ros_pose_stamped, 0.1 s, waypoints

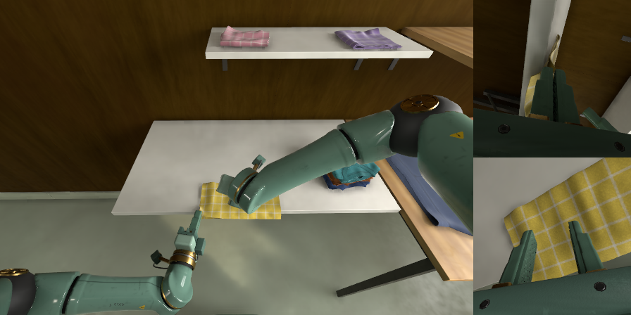R 473 10 845, 54 18 -83, -17 -93 -31, 37. L 420 124 774, 98 -13 -14, 14 -1 99, 2. Base. Head 0 48. Camera 155 0 1345, 67 0 -74, 0 -100 0
right_pose: {position: {x: 0.4730, y: 0.0100, z: 0.8453}, orientation: {x: -0.947, y: 0.128, z: -0.265, w: 0.129}}
right_gripper: {position: 0.0371}
left_pose: {position: {x: 0.4201, y: 0.1236, z: 0.7742}, orientation: {x: 0.567, y: 0.499, z: 0.432, w: 0.493}}
left_gripper: {position: 0.0018}
base: {forward: 0.0000, left: 0.0000, turn_left: 0.000}
head: {pan: 0.002, tilt: 0.836}

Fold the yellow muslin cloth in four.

right_pose: {position: {x: 0.5029, y: 0.0500, z: 0.8453}, orientation: {x: -0.971, y: 0.059, z: -0.222, w: 0.059}}
right_gripper: {position: 0.0370}
left_pose: {position: {x: 0.4199, y: 0.1236, z: 0.7740}, orientation: {x: 0.568, y: 0.501, z: 0.429, w: 0.492}}
left_gripper: {position: 0.0003}
base: {forward: 0.0004, left: -0.0001, turn_left: 0.000}
head: {pan: -0.002, tilt: 0.836}
